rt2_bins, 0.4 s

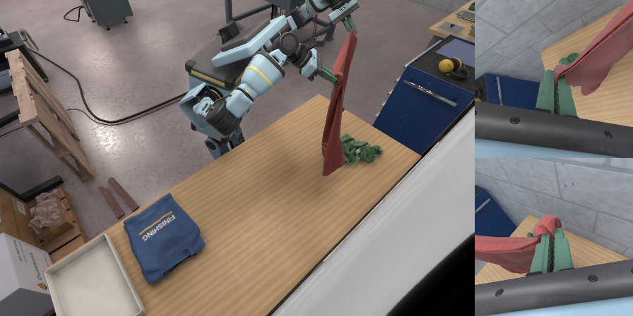R 509 -152 690, 84 22 -50, 26 -97 0, 5. L 515 215 688, 70 -15 -69, -67 -47 -58, 3. Base. Camera 541 -953 1207, -28 53 -80, 90 44 -3

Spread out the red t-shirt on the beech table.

0 128 128 128 128 128 128 255 128 128 128 128 128 128 255 128 128 128
